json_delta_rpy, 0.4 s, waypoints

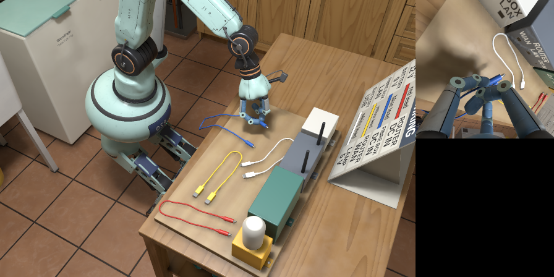R 461 -31 931, 37 -16 -91, 13 -97 22, 10, tips 0 2 137, -18 -10 95, -10 13 137. Base. Camera 767 -814 1825, -35 55 -76, 86 51 -3

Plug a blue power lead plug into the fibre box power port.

{"arm": {"position": {"x": 34.8, "y": 67.2, "z": 8.2}, "rotation": {"roll": 1.0, "pitch": 5.2, "yaw": 17.8}, "grip": 0.06, "thumb": {"thumb_x": 0.0, "thumb_y": 10.4, "thumb_z": -9.3}, "index": {"index_x": 0.0, "index_y": -0.1, "index_z": -0.3}, "middle": {"middle_x": 5.3, "middle_y": -10.6, "middle_z": -4.4}}}
